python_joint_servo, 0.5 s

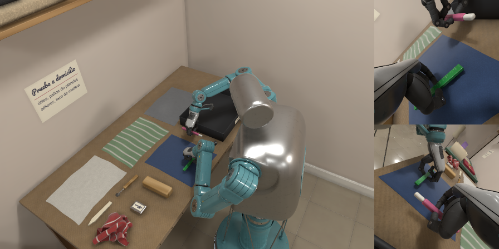R joints 85 62 -91 107 104 -50 -44, 455 -208 868, 0 0 -100, 19 98 0, 2, tips 18 34 106, 19 57 108, 6 44 65. L joints 37 4 -64 113 -2 -99 53, 402 -47 815, 0 0 -100, -98 22 0, 5, tips 18 -32 107, 18 -60 108, 6 -45 64. Torso joints 264. Base. Camera -10 852 2006, 31 -67 -68, -92 -38 -6
right.servo_j([1.480, 1.074, -1.581, 1.869, 1.823, -0.864, -0.760])
right.gripper.move(0.002)
right.move_thumb(0.018, 0.034, 0.106)
right.move_index(0.019, 0.057, 0.108)
right.move_middle(0.006, 0.044, 0.065)
left.servo_j([0.647, 0.075, -1.121, 1.970, -0.043, -1.721, 0.931])
left.gripper.move(0.005)
left.move_thumb(0.018, -0.032, 0.107)
left.move_index(0.018, -0.060, 0.108)
left.move_middle(0.006, -0.045, 0.064)
torso.move(0.264)
base.move(0.000, 0.000, 0.000)

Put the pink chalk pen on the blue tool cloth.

right.gripper.move(0.000)
right.move_thumb(0.019, 0.036, 0.105)
right.move_index(0.020, 0.053, 0.106)
right.move_middle(0.006, 0.045, 0.065)
left.servo_j([0.627, 0.084, -1.133, 1.943, -0.065, -1.677, 0.945])
left.gripper.move(0.001)
left.move_thumb(0.018, -0.034, 0.106)
left.move_index(0.019, -0.056, 0.106)
